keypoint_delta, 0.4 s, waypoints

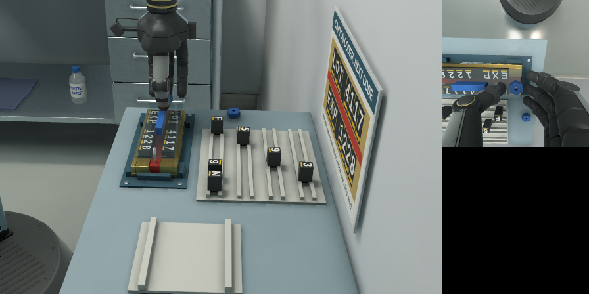R -104 497 1033, 0 100 0, 5 0 100, 35, tips 0 -31 176, 30 29 178, 0 28 178, -30 28 178. Base. Camera 572, 1 52 85, 100 -2 0

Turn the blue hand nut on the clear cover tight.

R501499501539500507461501492t500500500i500500500m500500500r500500500 B500500500
